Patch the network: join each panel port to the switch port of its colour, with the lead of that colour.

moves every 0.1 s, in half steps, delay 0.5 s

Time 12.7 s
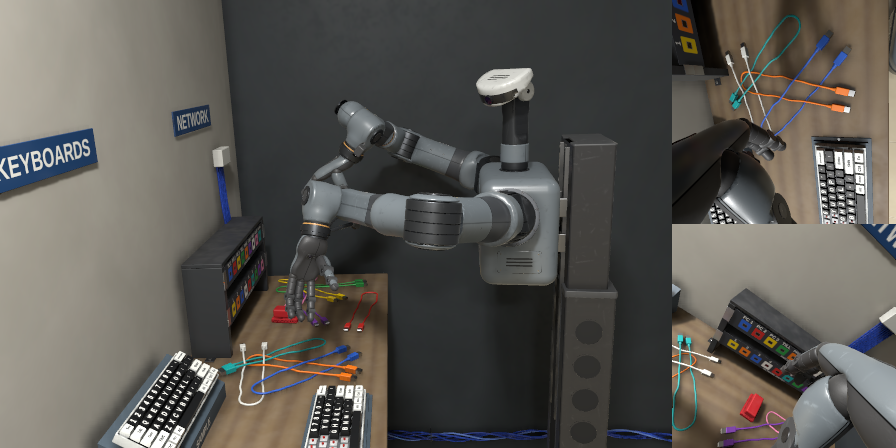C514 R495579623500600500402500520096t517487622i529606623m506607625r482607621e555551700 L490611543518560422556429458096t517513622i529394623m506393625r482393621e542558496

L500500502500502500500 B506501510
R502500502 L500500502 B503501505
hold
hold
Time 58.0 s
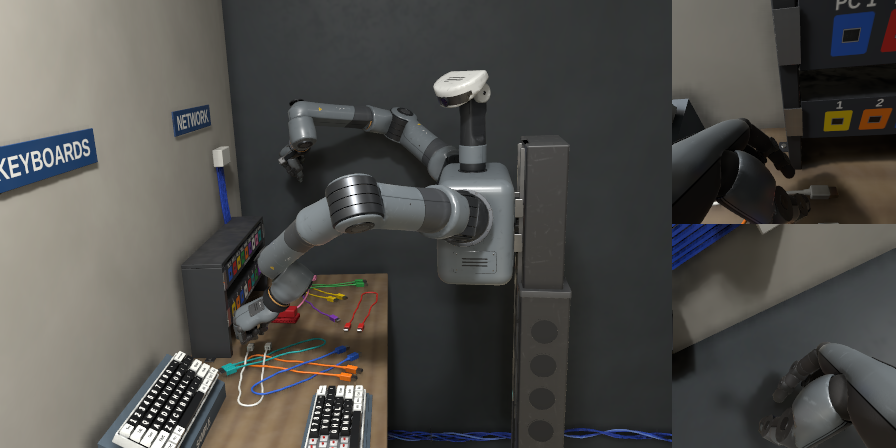C514 R472571712520585549442470576010t525528624i525564624m506544575r487540567e553538717 L446648588493588546596494526012t525475624i525436625m506457575r487460567e509552511

L497522518481486494500
L499530508
L500528498
L502522498
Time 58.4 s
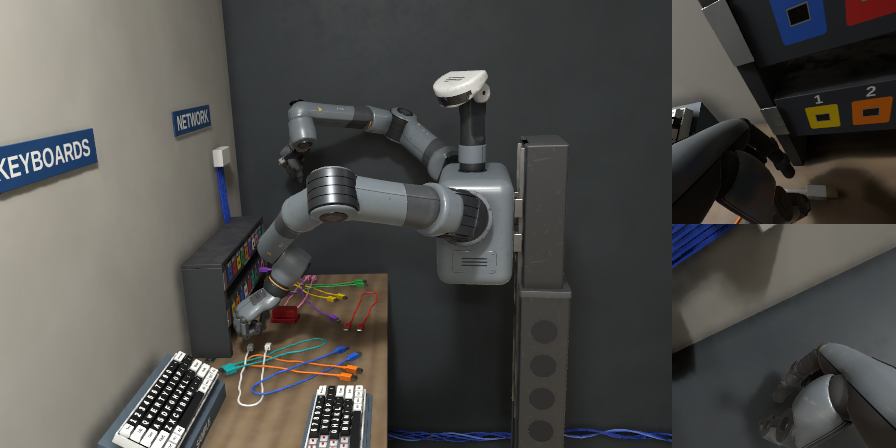C514 R472571713520585549442470576010t525528624i525564624m506544575r487540567e553538718 L445650593493597522590496544012t525475624i525436625m506457575r487460567e499551527

L500510498
L500504500
Li500500499
hold
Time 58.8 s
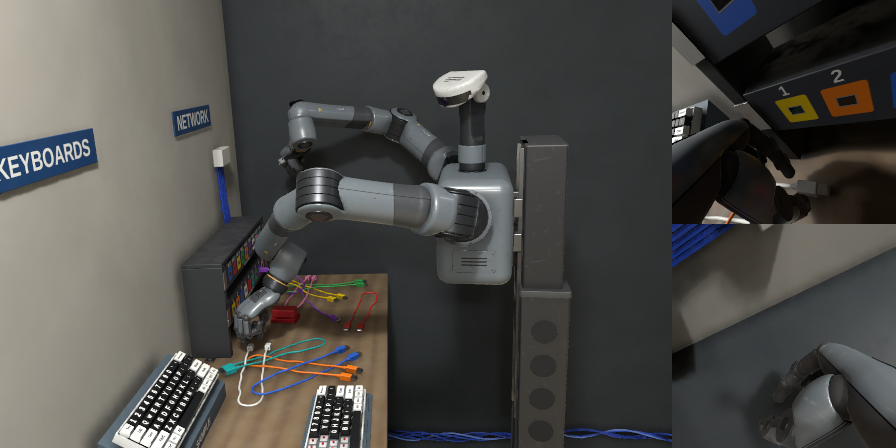C514 R472571713520585549442471576010t525528624i525564624m506544575r487540567e553538718 L445654596496600506584500554012t525475624i525436625m506457575r487460567e494554539

Lt500492500i500499499
Lt499489500i499508500
Lt500491500i499512498
hold
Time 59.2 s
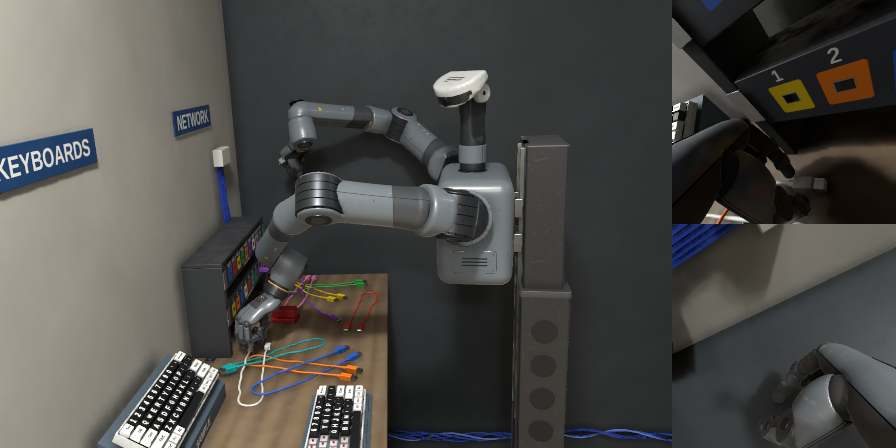C514 R472571713520585549442470576010t525528624i525564624m506544575r487540567e553538718 L445657595496600507584500554012t525475624i525436625m506457575r487460567e493556540

Lt500497500
Lt500496500
Lt501495499
Lt501494499
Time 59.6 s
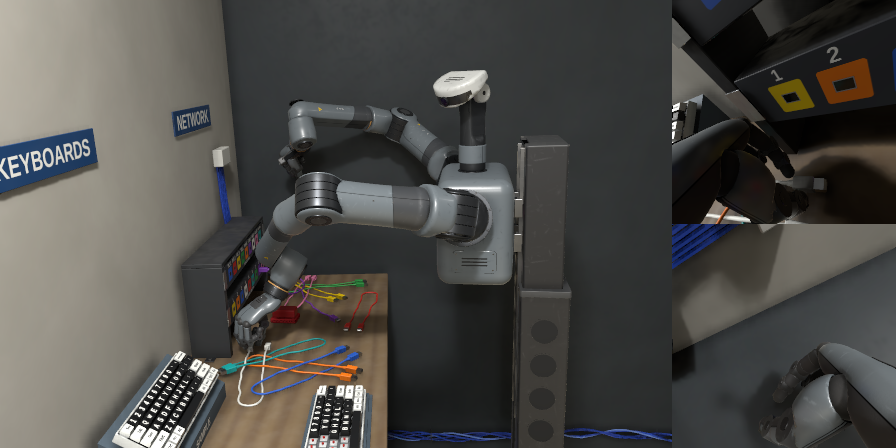C514 R472571712520585549442470576010t525528624i525564624m506544575r487540567e553538718 L445657595496600507584500554005t525468624i525437624m506457575r487460567e493556540

Lt501493498
Lt501493497
hold
hold
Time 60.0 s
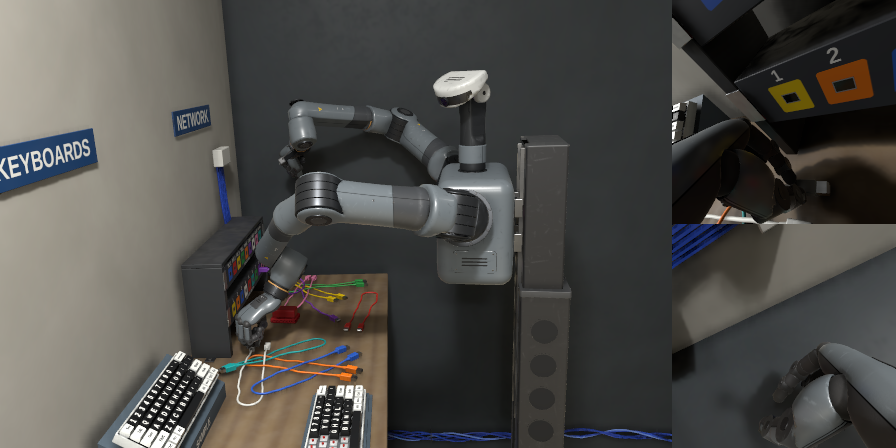C514 R472571712520585549442470576010t525528624i525564624m506544575r487540567e553538718 L445657596496600507584500554000t525465625i524444623m506457575r487460567e493556540

hold
Lt499510502i501492500
Lt500524501
Lt502522500i501492500
Lt503521498i500494499
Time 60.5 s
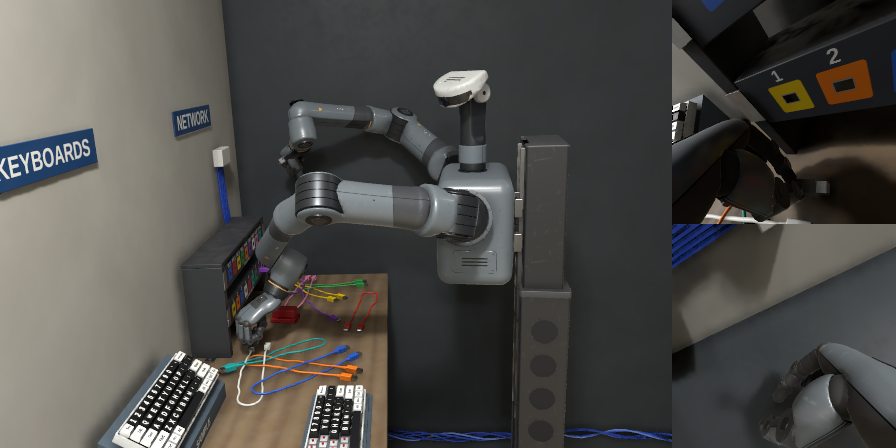C514 R472571713520585549442470576010t525528624i525564624m506544575r487540567e553538718 L445657596496600507584500554000t525461623i524444623m506457575r487460567e493556540

Lt500506499i500498500
Lt498495501i500500501
Lt498490502i500502502
Lt499491501
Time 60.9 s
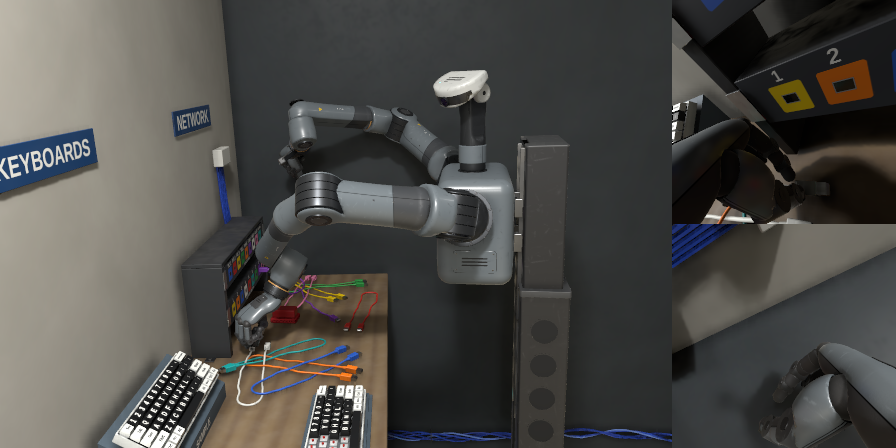C514 R472571713520585549442470576010t525528624i525564624m506544575r487540567e553538718 L445657596496600507584500554005t525469624i525438623m506457575r487460567e493556540

hold
Lt500497500
hold
hold
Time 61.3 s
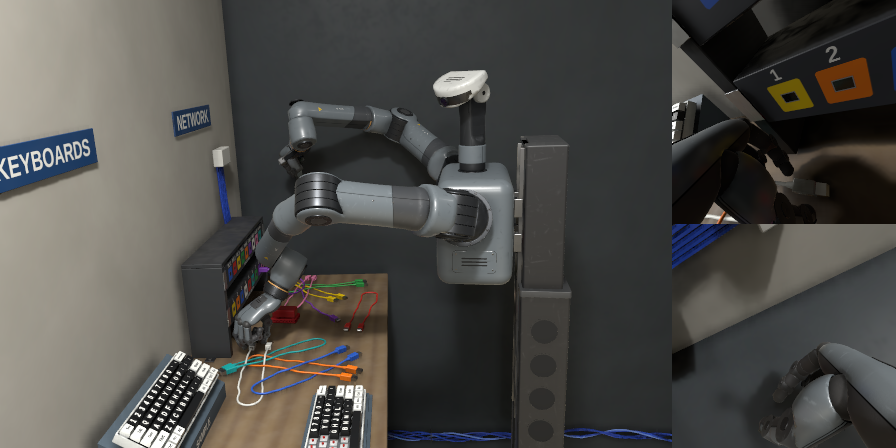C514 R472571713520585549442470576010t525528624i525564624m506544575r487540567e553538718 L445658596496600507584500554022t526484623i525434623m506457575r487460567e493556540

L498498498511504506500
L498496498525510511500
L499496496530512512500
L499494496532512512500e519494449
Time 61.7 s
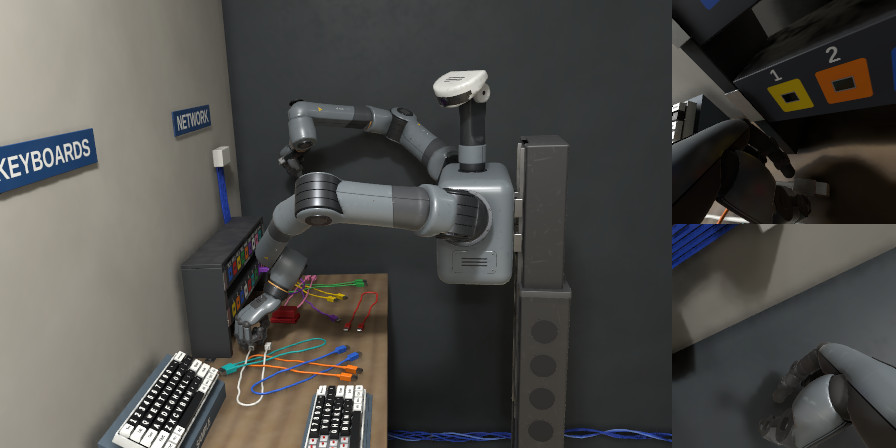C514 R472571713520585549442470576010t525528624i525564624m506544575r487540567e553538718 L445657596496600507584500554013t525475624i525436625m506457575r487460567e493556540

L498494498532512512500
L498492498532510512500
L498494498532510512500
L499496496530510512500
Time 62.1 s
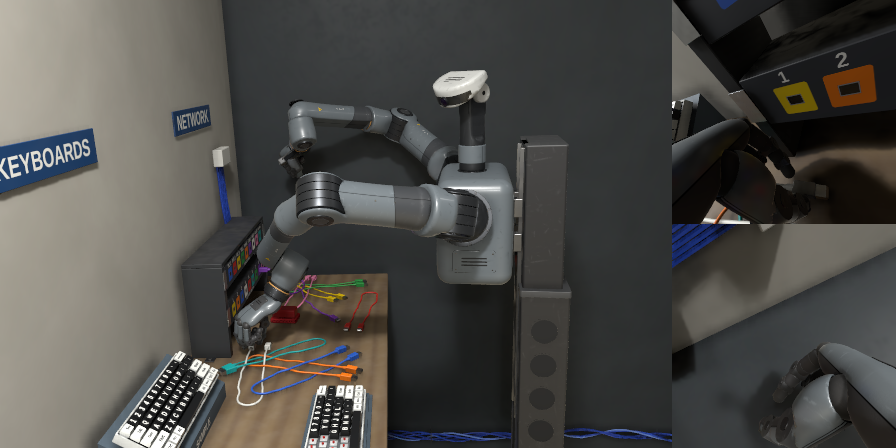C514 R472571713520585549442471576010t525528624i525564624m506544575r487540567e553538718 L445657596492599515586499551012t525475624i525436625m506457575r487460567e494555536

L498510498519508507500
L500526500
L500530502
L500522502
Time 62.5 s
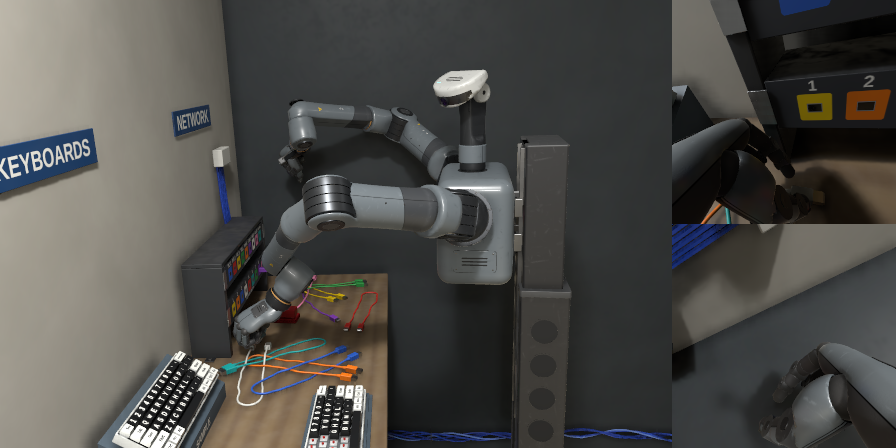C514 R472571712520585549442470576010t525528624i525564624m506544575r487540567e553538718 L444656596487592536590496544012t525475624i525436625m506457575r487460567e499555525

L500510500
hold
hold
hold
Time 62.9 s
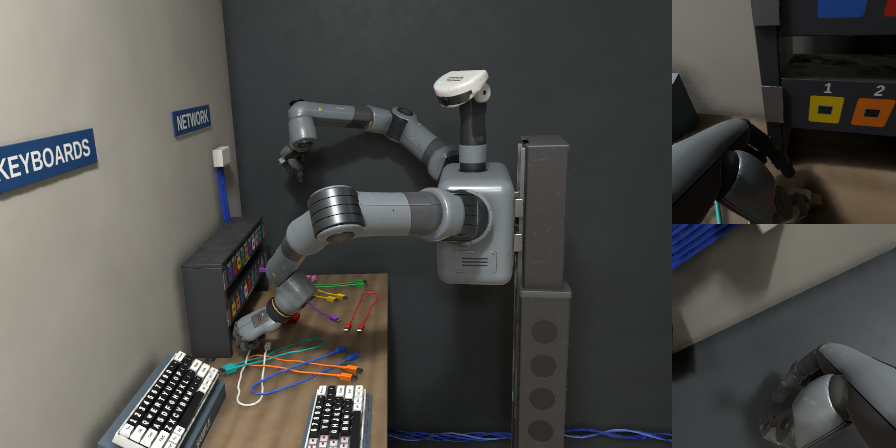C514 R472571712520585549442470576010t525528624i525564624m506544575r487540567e553538718 L444657596484584552593494537012t525475624i525436625m506457575r487460567e501559519

hold
hold
hold
L500502500
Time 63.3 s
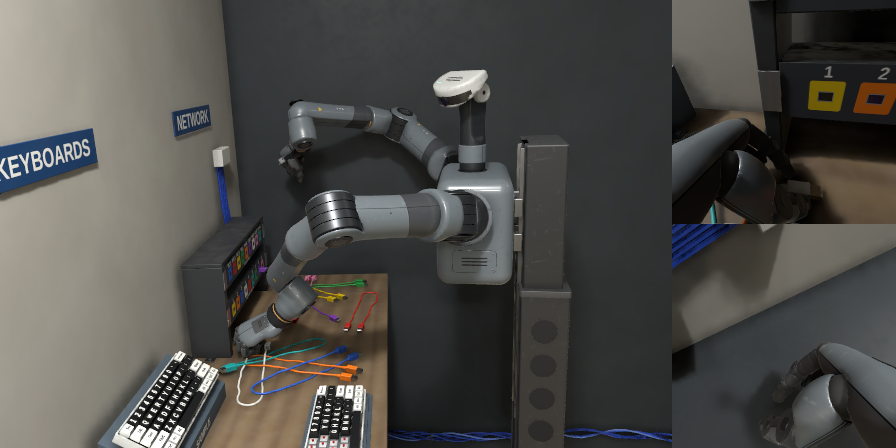C514 R472571713520585549442470576010t525528624i525564624m506544575r487540567e553538718 L444660596484584552593495537012t525475624i525436625m506457575r487460567e500561520

L500506500
hold
hold
Lt500489500
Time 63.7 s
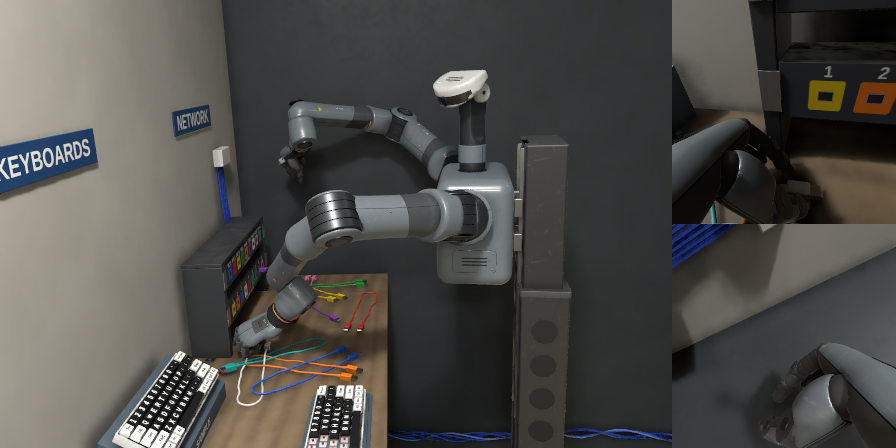C514 R472571713520585549442470576010t525528624i525564624m506544575r487540567e553538718 L444660596484584552593495537012t525475624i525436625m506457575r487460567e500561520

Li499513497
hold
Lt500494499
Lt499490498
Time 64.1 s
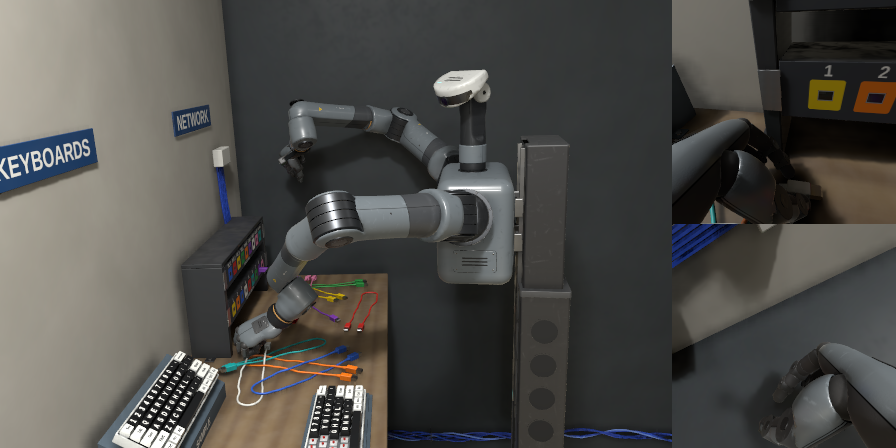C514 R472571713520585549442470576010t525528624i525564624m506544575r487540567e553538718 L444661596484584552593495537012t525475624i525436624m506457575r487460567e500561520

Lt499487496
Lt499483494
Lt499481493
Lt499480492
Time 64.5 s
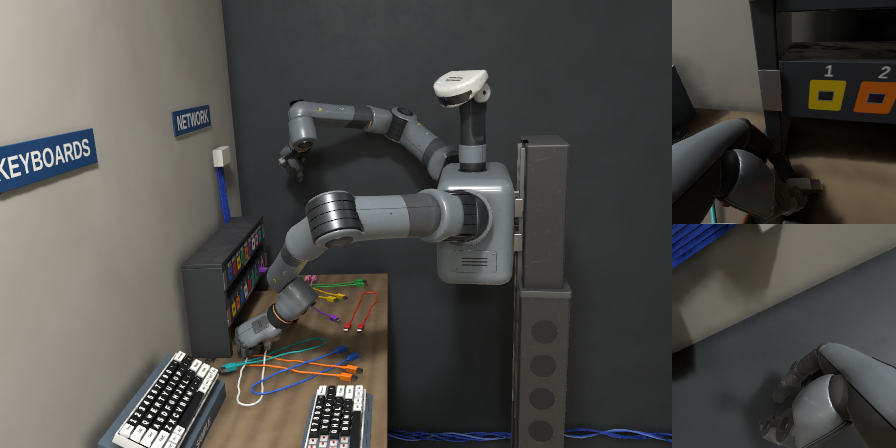C514 R472571712520585549442470576010t525528624i525564624m506544575r487540567e553538718 L444660596484584552593495537003t525468625i525441624m506457575r487460566e500561520

Lt500479492
hold
hold
L506484499
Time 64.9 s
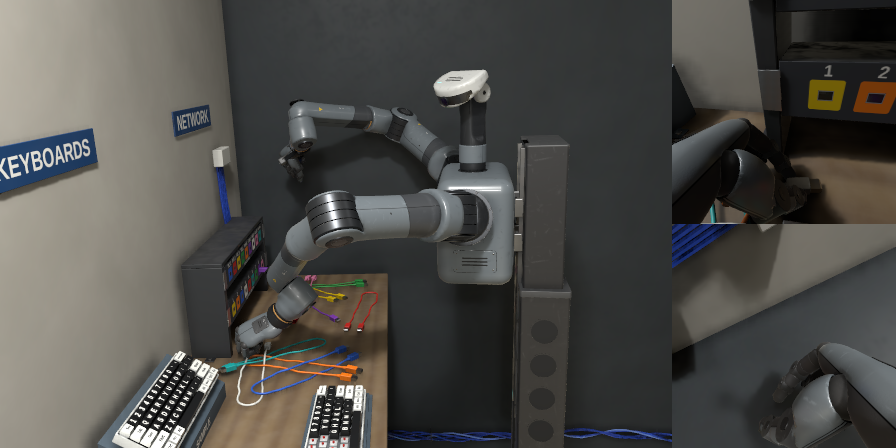C514 R472571713520585549442470576010t525528624i525564624m506544575r487540567e553538718 L444660596484584552593495537002t525466624i525440625m506457575r487460567e500561520

L514460502500498500500
L522428514500492500500e513460496
L528406525500482500500e511450504
L525404541500468500500e497458526
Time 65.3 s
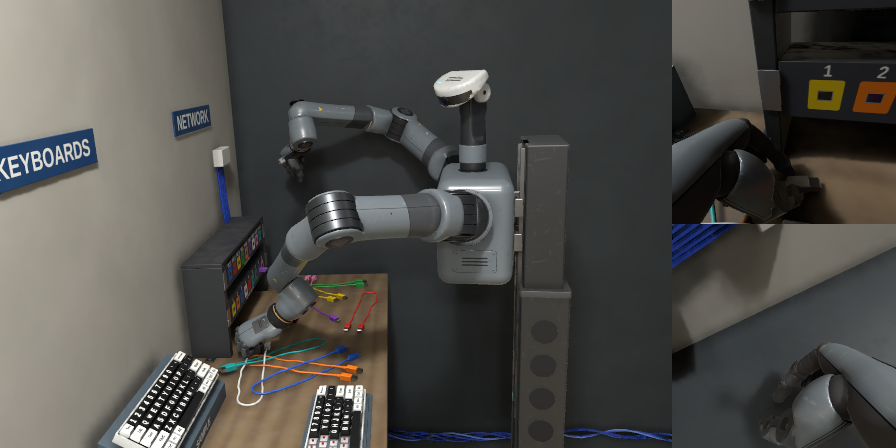C514 R472571713520585549442470576010t525528624i525564624m506544575r487540567e553538718 L444660596484584552593495537000t523464624i525438625m506457575r487460567e500561520

L521414553500458502500e480468553
L517434562500452502500
L515450566500450502500
L515466566498450500500
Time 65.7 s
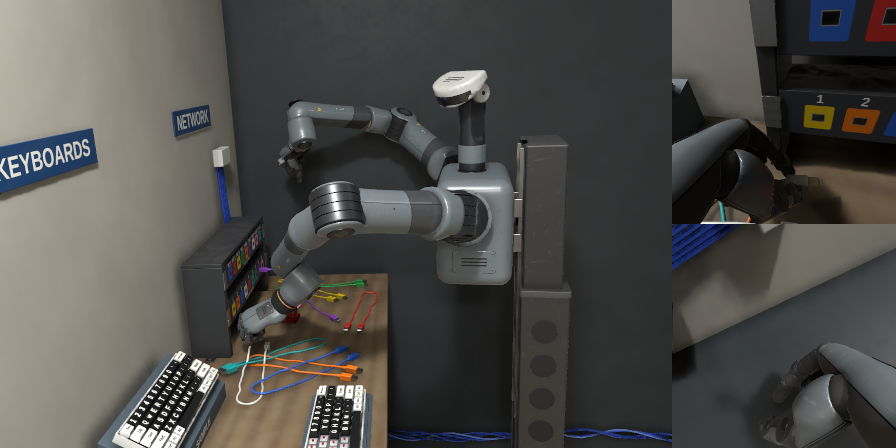C514 R471571712520585549442470576010t525528624i525564624m506544575r487540567e553538718 L447650598481584551591495541000t523462623i525436626m506457575r487460567e502556518

L517476564498450500500
L517486564498450502500
L517494562498450502500
L517502562498450502500
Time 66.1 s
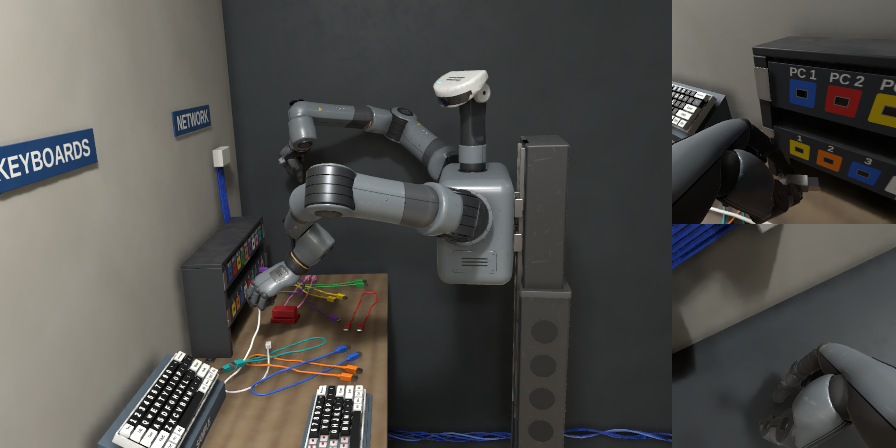C514 R472571712520585549442470576010t525528624i525564624m506544575r487540567e553538717 L450634607467583544577496564000t523462623i525435626m506457575r487460567e499549528

L516512560498450502500
L508524556498450500500e517532611
L499530551500454500500e527526610
L484532534500466502500e526526584
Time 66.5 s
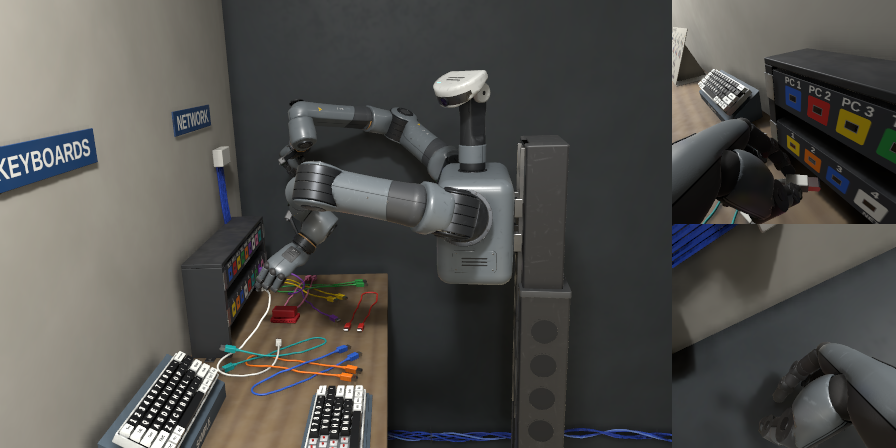C514 R472571713520585549442470576010t525528624i525564624m506544575r487540567e553538718 L453628622452584526544498590000t523461623i525435626m506457575r487460567e492551551

L475530516500480502500e517526550
L481518505500490500500
L492506499
hold
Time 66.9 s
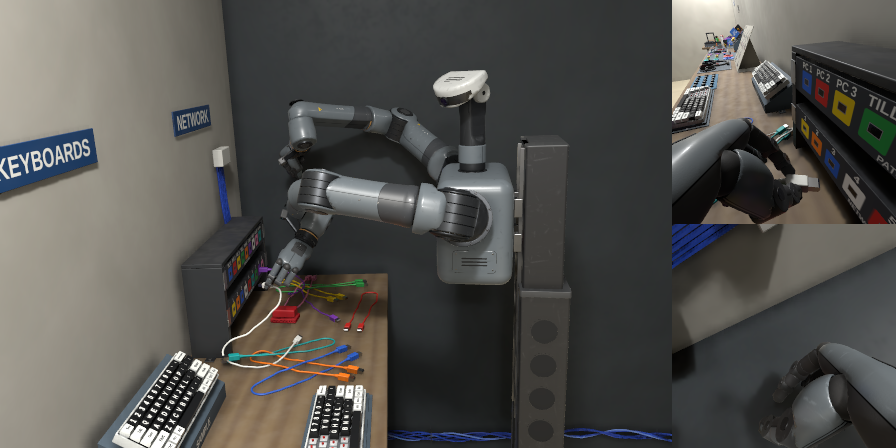C514 R472571713520585549442470576010t525528624i525564624m506544575r487540567e553538718 L455632633446584504508500600000t522461623i525435626m506457575r487460567e493559575

hold
L513492498502504500500
L525484494502506500500
L539474487500510500500
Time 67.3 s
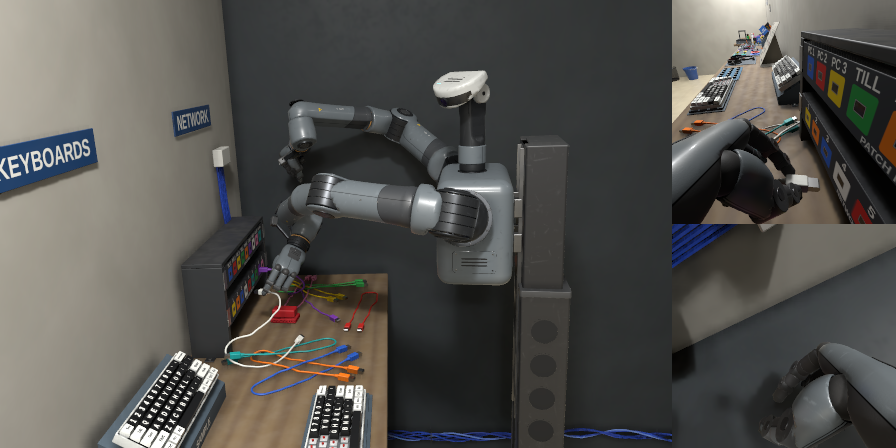C514 R472571713520585549442470576010t525528624i525564624m506544575r487540567e553538717 L452637637446584496493500600000t522461623i525435626m506457575r487460567e497564588

L550466481500512500500e500442476
L560452472500516500500e504424466
L564440463498520500500e512410457
L560428450498522500500e516408444
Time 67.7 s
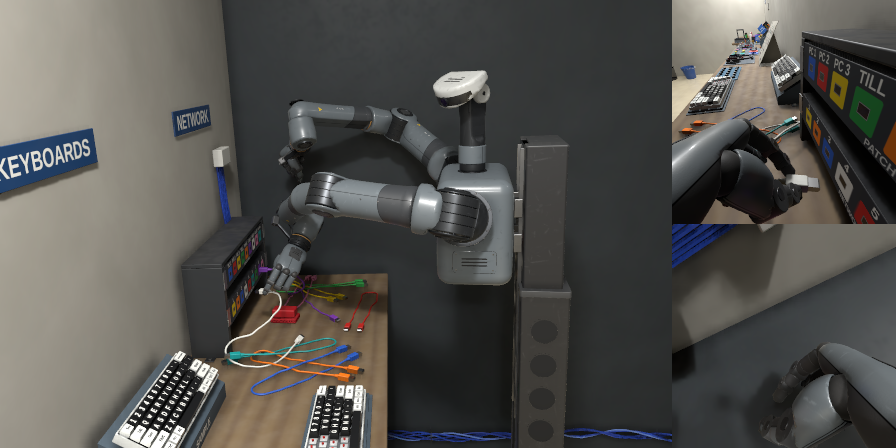C514 R472571713520585549442470576010t525528624i525564624m506544575r487540567e553538717 L453636636445584498495499600000t522461623i525435626m506457575r487460567e497563587

L553420441498522500500
L548416437500522498500
L544416437500522498500
L542414434498524500500
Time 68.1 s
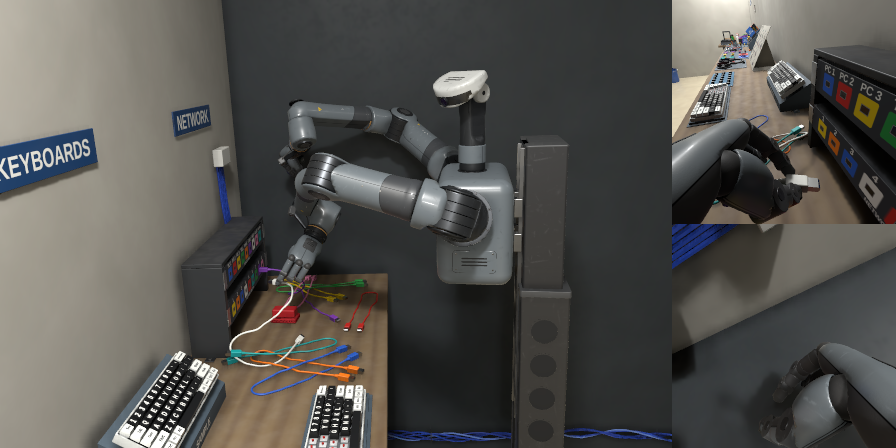C514 R472571713520585549442471576010t525528624i525564624m506544575r487540567e553538717 L463629633445584503504499600000t522461623i525435626m506457575r487460567e496552581

L540414434498524500500
L538414436498522500500
L536412433498522500500
L537412431498522500500
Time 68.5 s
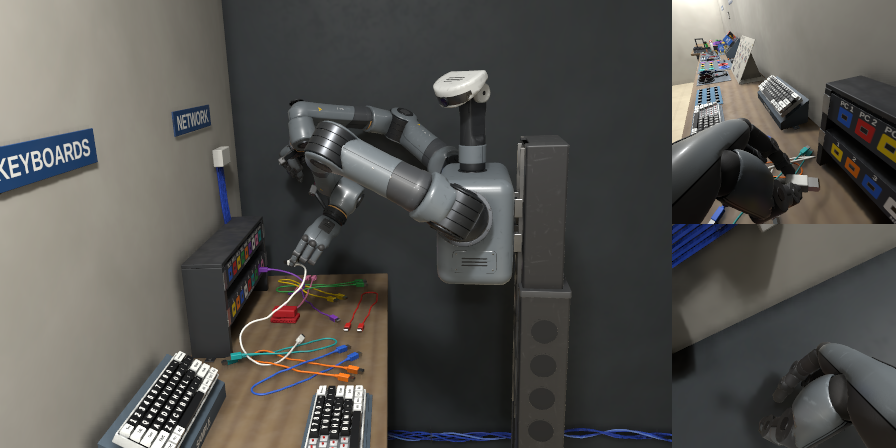C514 R472571713520585549442471576010t525528624i525564624m506544575r487540567e553538718 L476611620447584514523499597000t522461623i525435626m506457575r487460567e500534566

L536416433498522500500
L536418437498522500500
L531422441500520500500e580528394
L528432448500518500500
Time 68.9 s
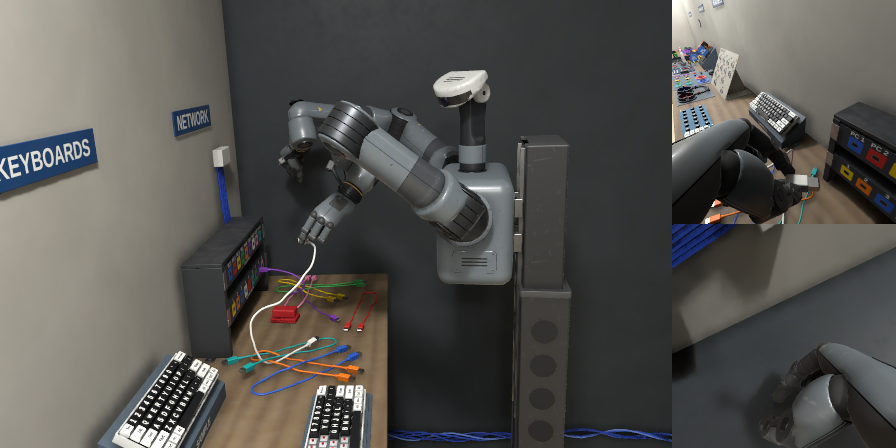C514 R472571713520585549442471576010t525528624i525564624m506544575r487540567e553538718 L484595608449584522538499592000t522461623i525435626m506457575r487460567e509523542

L524444458500514500500
L516460470498510500500
L510472479498506500500
L506484491
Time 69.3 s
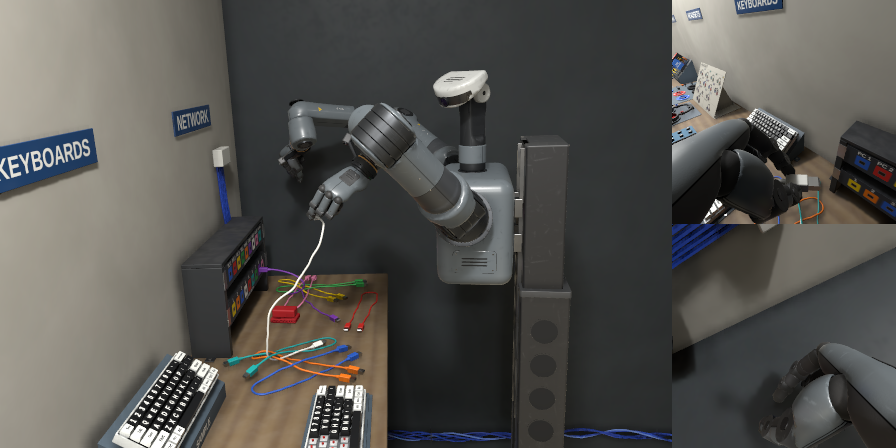C514 R472571712520585549442470576010t525528624i525564624m506544575r487540567e553538718 L493575592454584530556500583000t522461623i525435626m506457575r487460567e524524516

L502494498500502500500
hold
hold
hold
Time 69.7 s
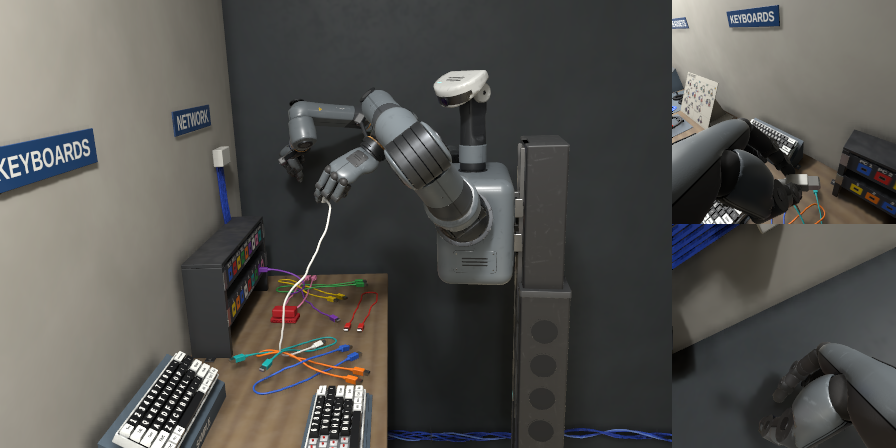C514 R472571712520585549442470576010t525528624i525564624m506544575r487540567e553538718 L497564584458584535564500577000t522461623i525435626m506457575r487460567e537531501

hold
hold
hold
hold
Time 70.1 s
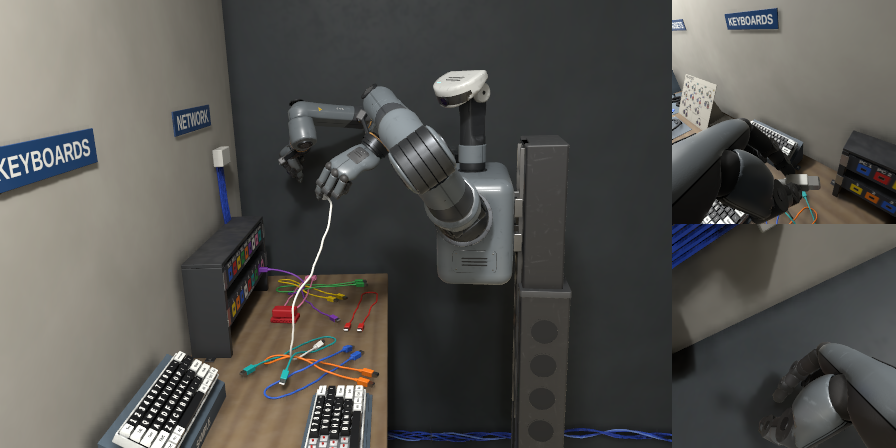C514 R472571713520585549442470576010t525528624i525564624m506544575r487540567e553538718 L498562583458584535565500576000t522461623i525435626m506457575r487460567e539533499

R499488504507494493500
R497474508515488484500
R496460509525482474500
R496450509533476465500e500466478 L500500498
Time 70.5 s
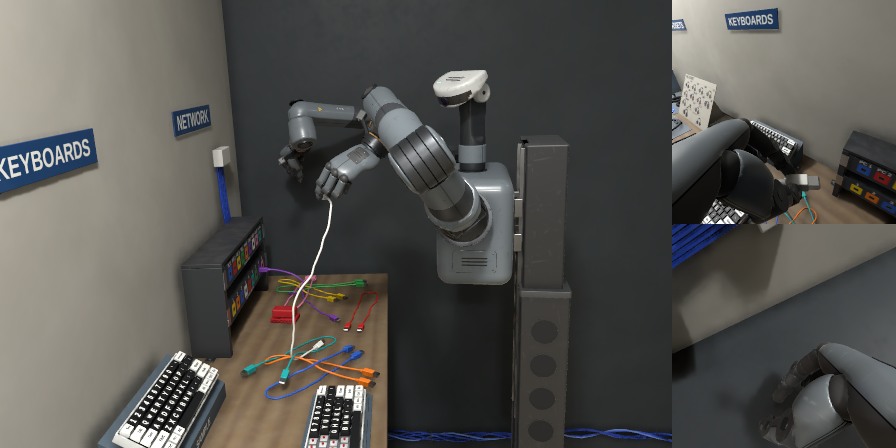C514 R472571713520585549442470576010t525528624i525564624m506544575r487540567e553538718 L498563583458584535565500576000t522461623i525435626m506457575r487460567e538533499

R494446509538476460500e504450466
R496446509540480460500e505442458
R498450510542484461500e504442454
R498454510540488460500e505446450
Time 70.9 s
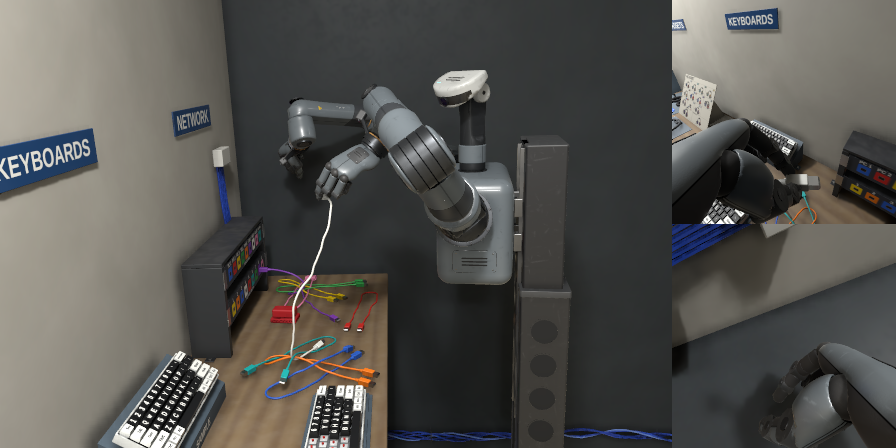C514 R471567714524579556435470570010t525528624i525564624m506544575r487540567e553537717 L498563584458584535565500576000t522461623i525435626m506457575r487460567e538533499

R499468508532492467500e502460458
R499480504523494476500e501478474
R500492502513498486500e498490489
hold
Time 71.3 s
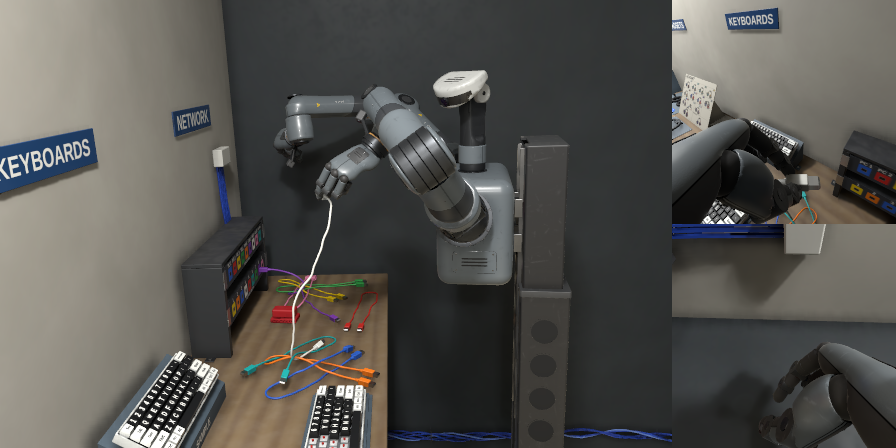C514 R471557717531556577419474552010t525528624i525564624m506544575r487540567e553528710 L498563583458584535565500576000t522461623i525435626m506457575r487460567e539533499

hold
hold
B500500499
B500500489
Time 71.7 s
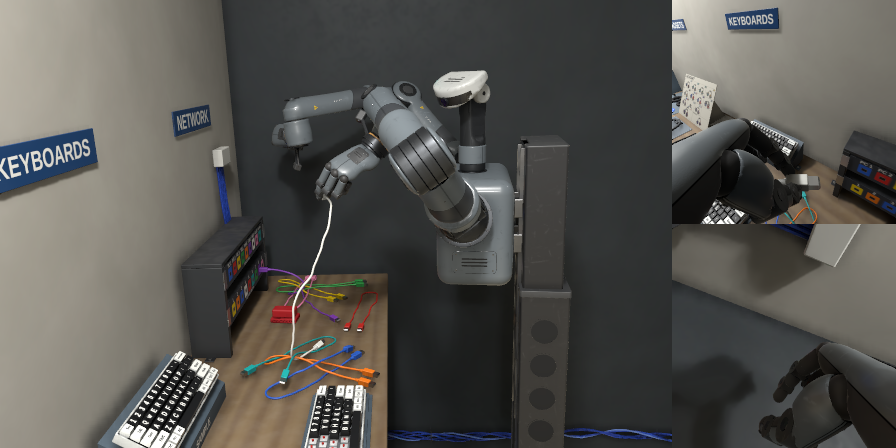C514 R470548719536525590410484540010t525528624i525564624m506544575r487540567e554519702 L498563583458584535565500576000t522461623i525435626m506457575r487460567e539533499

B500500472
R504500503 B500500456
R505502507 L501498506 B500500454
B500500465
hold
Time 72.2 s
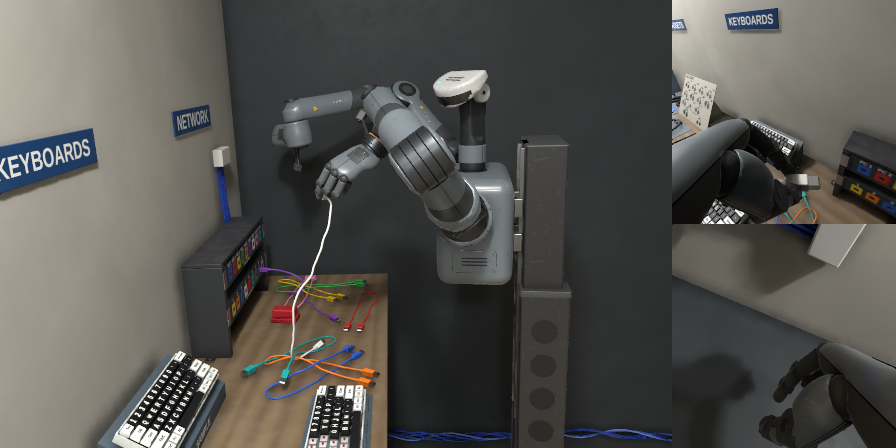C514 R470548719536524590410484541010t525528624i525564624m506544575r487540567e553519702 L498563583458584535565500576000t522461623i525435626m506457575r487460567e539533499

R497498493
R496496489
R497498495
L502500502
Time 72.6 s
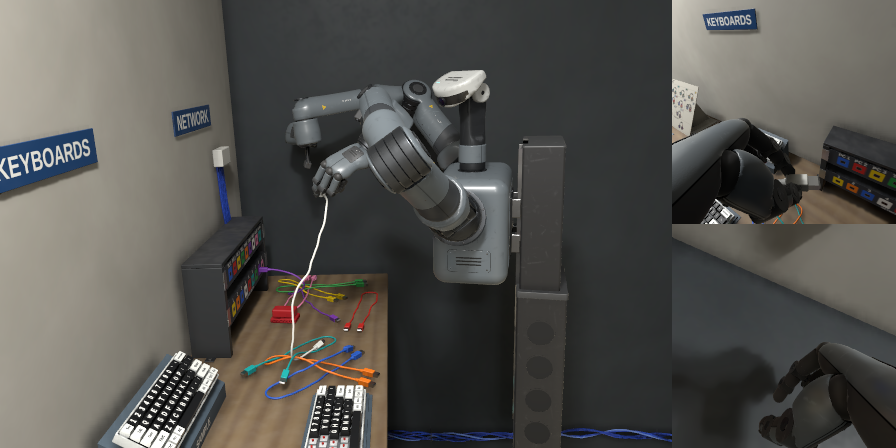C514 R483548731546524586415484550010t525528624i525564624m506544575r487540567e564519706 L496563594462584540572500569000t522461623i525435626m506457575r487460567e528533505

hold
hold
hold
L498502498
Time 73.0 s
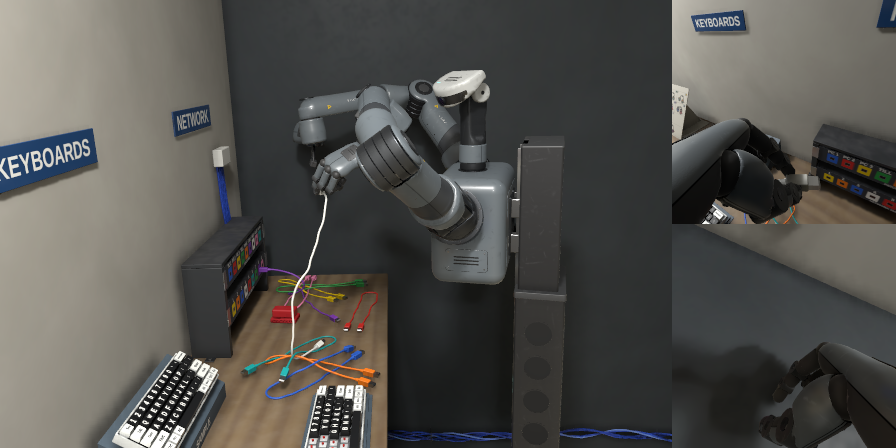C514 R487548734548524584416484552010t525528624i525564624m506544575r487540567e567519706 L496563596463584541574500567000t522461623i525435626m506457575r487460567e525532507

L497512506500496500500
L495524515500490500500
L493538525500484500500
L488552532500480500500
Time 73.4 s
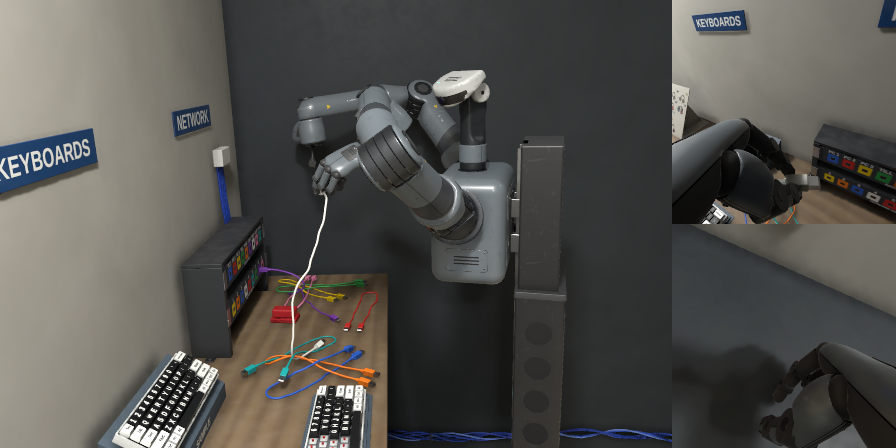C514 R486548734548524584416484552010t525528624i525564624m506544575r487540567e566519706 L496563597463584540574500567000t522461623i525435626m506457575r487460567e525533507

L485568540500474500500
L482580545500468500500e439462613
L481588551500466500500e442470632
L480592555500464498500e454476640
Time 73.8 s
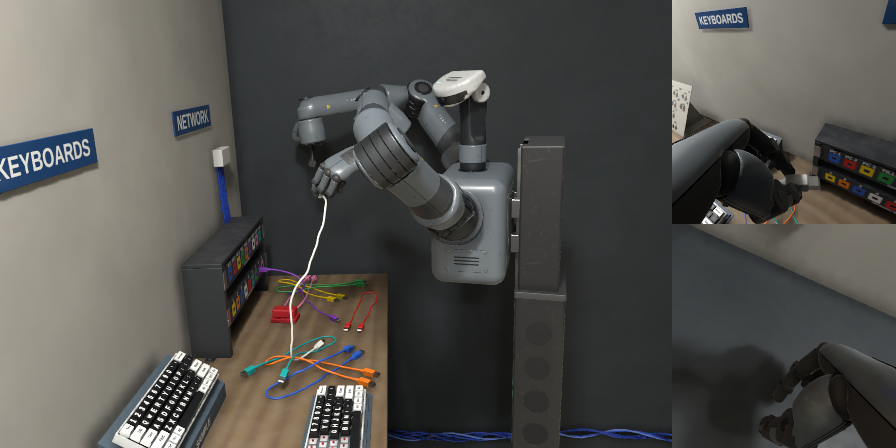C514 R486548734548524585416484552010t525528624i525564624m506544575r487540567e566519706 L495565597462584539572500570000t522461623i525435626m506457575r487460567e523531510

R500500500 L478594553500464500500e461494639
L476592553500464500500e460520631
L474592552502464500500e460542619
L468592553502464498500e464554607
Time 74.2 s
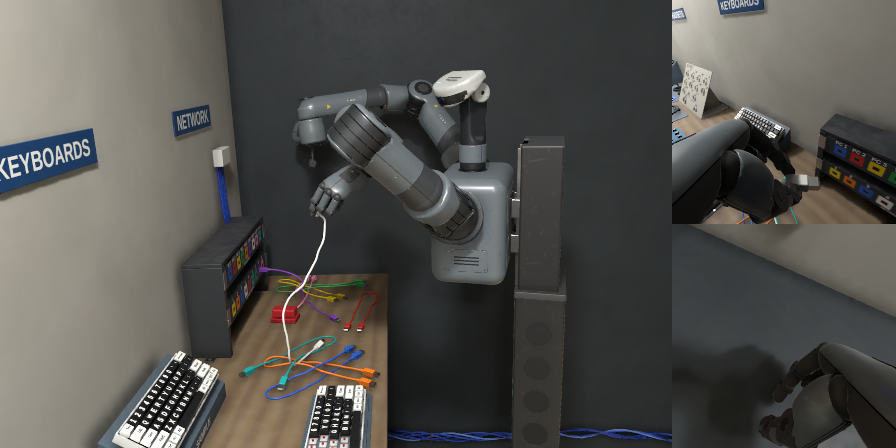C514 R486548734548524585416484552010t525528624i525564624m506544575r487540567e567519706 L492579605455584531557500582000t522461623i525435626m506457575r487460567e512523529

L460590552500466498500
L454584551500468500500
L445576547502468500500
L433568545502470500500
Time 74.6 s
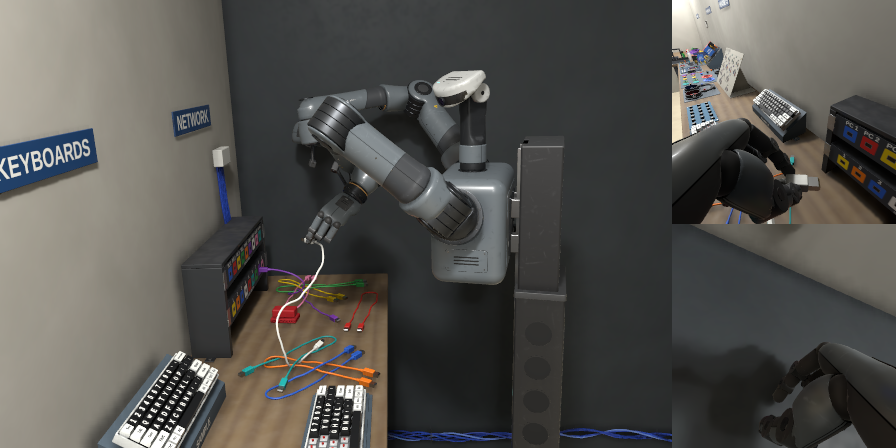C514 R486548734548524585416484552010t525528624i525564624m506544575r487540567e566519706 L487599616448584517532500595000t522461623i525435626m506457575r487460567e502522559

L422554537502476500500
L417544530502482500500
L427530523502486500500
L438522519502488500500
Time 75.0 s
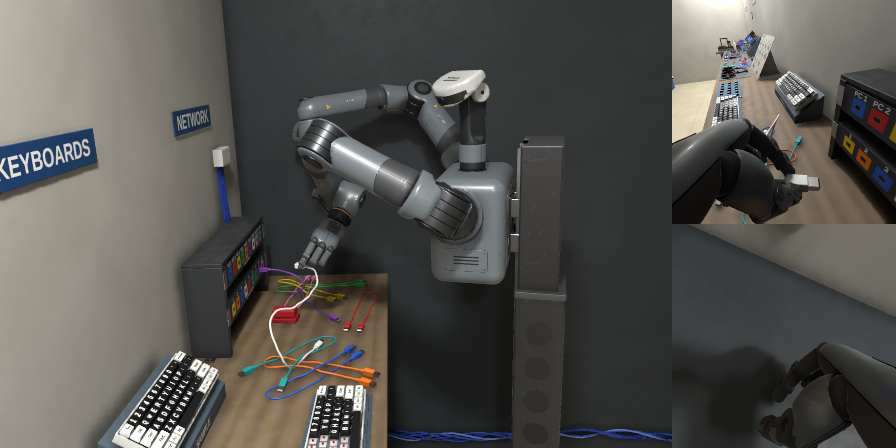C514 R486548734548524585416484552010t525528624i525564624m506544575r487540567e566518706 L478619627446584503506501600000t522461623i525435626m506457575r487460567e495535580

L451514514502492500500
R502498500 L466510510500496500500
L482504507
hold
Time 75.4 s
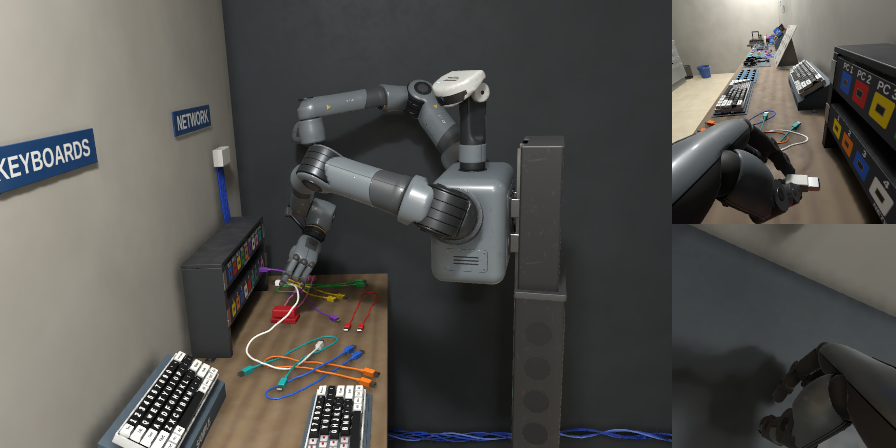C514 R486548734548524585416484552010t525528624i525564624m506544575r487540567e566518706 L462632635446584492486500599000t522461623i525435626m506457575r487460567e493550591

L500498500502500500500
hold
R500500500
hold
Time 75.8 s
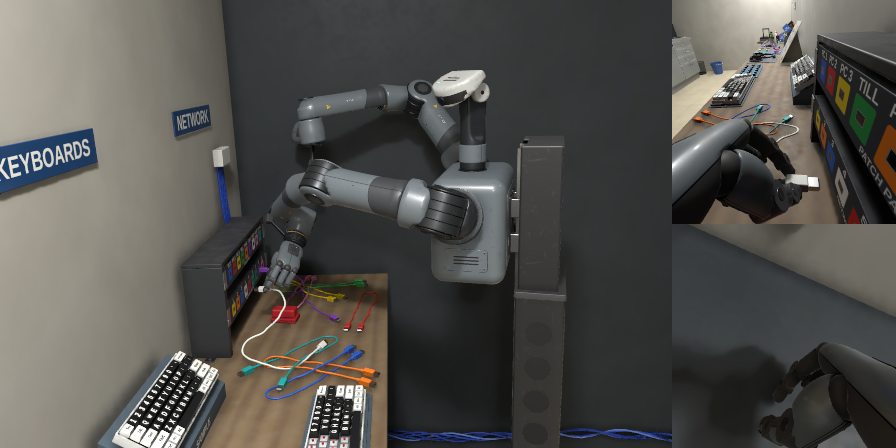C514 R486548734548524585416484552010t525528624i525564624m506544575r487540567e566518706 L451636638447584488479500598000t522461623i525435626m506457575r487460567e494558597

hold
hold
L493500503496496501500
R500500498 L485502505493490503500
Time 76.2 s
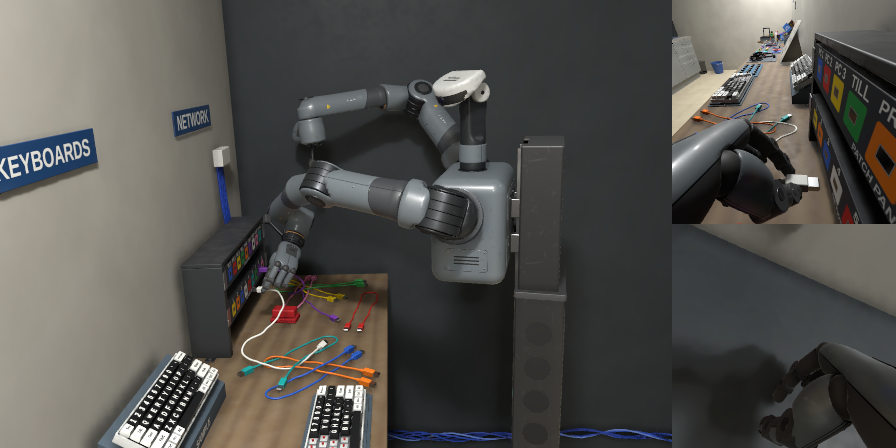C514 R486548734548524585416484552010t525528624i525564624m506544575r487540567e566518706 L451636639447584489479500598000t522461623i525435626m506457575r487460567e494559597

L482504507493486503500
L484502507493488503500
L487500504495494503500
L490500500
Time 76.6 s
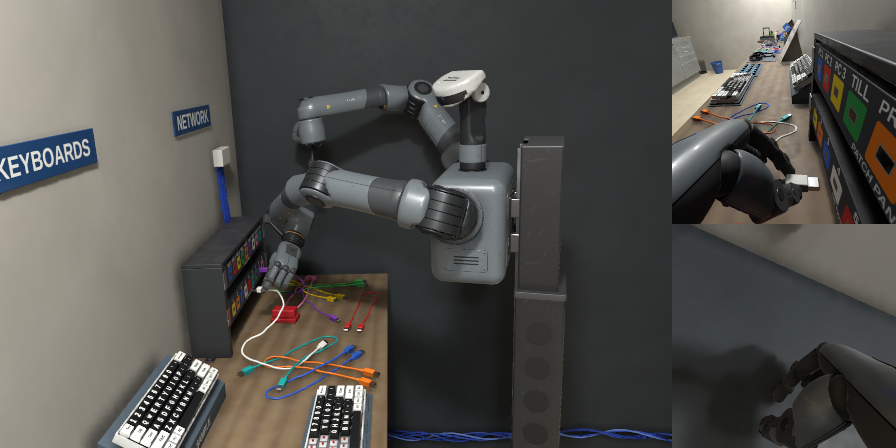C514 R486548734548524584416484552010t525528624i525564624m506544575r487540567e566518706 L451636639447584489479500598000t522461623i525435626m506457575r487460567e494559597

L492500501
L492500501
L490500500
L490500500
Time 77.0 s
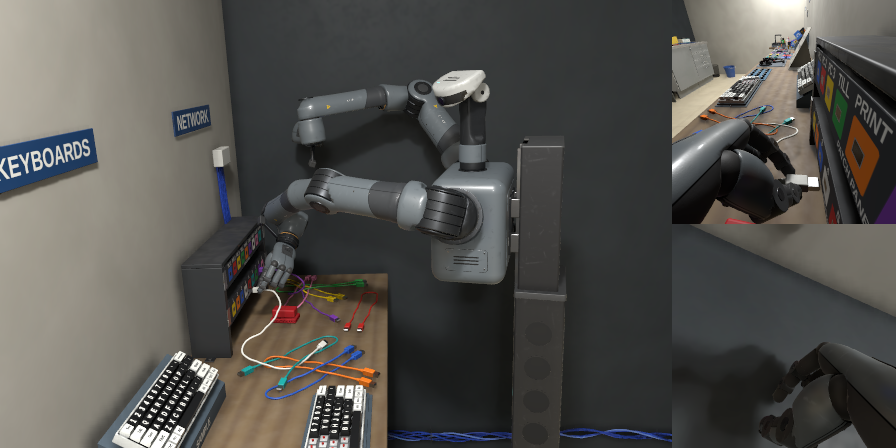C514 R486548734548524584416484552010t525528624i525564624m506544575r487540567e566518706 L447636640447582480471504596000t522461623i525435626m506457575r487460567e497565602

hold
R498500500
hold
hold
